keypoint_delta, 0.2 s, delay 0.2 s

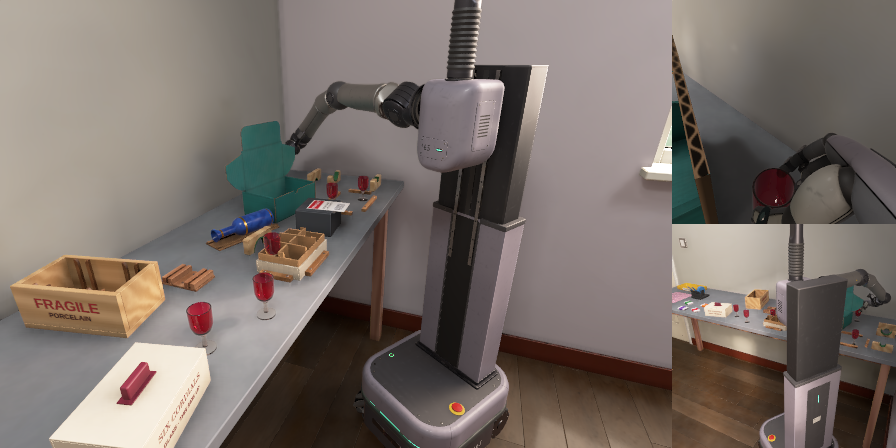R -226 387 1410, 0 75 -66, -100 0 -1, 21, tips 13 15 104, 13 62 105, 5 36 57, -8 34 52. Base. Camera 468, 0 39 92, 100 0 0

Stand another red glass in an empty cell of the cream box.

R499495500486499500516499500t501509498i501491498m500500496r500500497 B500500500
